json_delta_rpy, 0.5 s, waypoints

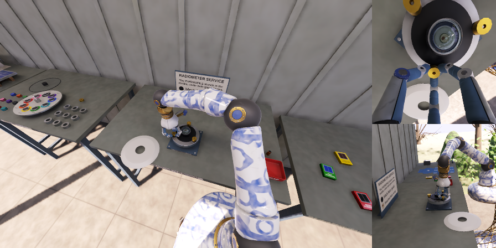R 432 369 86, 6 -11 -99, -97 -26 -3, 18, tips 0 -17 147, 15 9 146, -14 8 145. Base. Head 17 48. Camera 16 174 673, 64 19 -74, 29 -96 0

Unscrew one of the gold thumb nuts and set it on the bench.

{"arm": {"position": {"x": 0.5, "y": -0.9, "z": -0.1}, "rotation": {"roll": -0.8, "pitch": 1.2, "yaw": 11.6}, "grip": 0.02, "thumb": {"thumb_x": 0.0, "thumb_y": 14.5, "thumb_z": -7.5}, "index": {"index_x": -13.4, "index_y": -10.1, "index_z": -8.1}, "middle": {"middle_x": 13.4, "middle_y": -8.4, "middle_z": -6.4}}, "base": {"forward": 0.0, "left": 0.1, "turn_left": 0.0}, "head": {"pan": -0.1, "tilt": 0.0}}
